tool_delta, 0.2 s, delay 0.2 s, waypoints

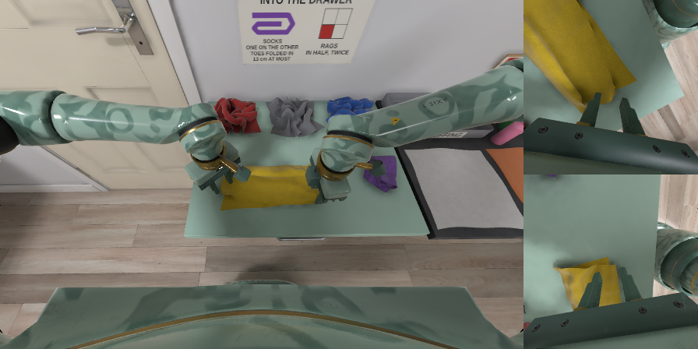R 142 462 210, 0 100 0, 13 0 -99, 32. L -104 467 237, 1 100 -1, -73 1 -68, 34. Base. Head 0 60. Camera 1271, 0 87 50, 100 0 0

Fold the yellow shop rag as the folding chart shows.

R497501521500500499501 L500498517 B500500500 E500504
